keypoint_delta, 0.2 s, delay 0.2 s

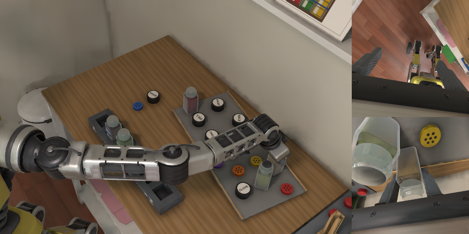R 318 1078 809, 36 91 20, -49 0 87, 44. L -662 804 1087, 0 100 0, 95 0 -31, 110. Base. Camera 1973, 0 74 67, 100 0 0

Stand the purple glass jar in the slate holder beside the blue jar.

R491440503494500510503500492 L500500500 B500500500
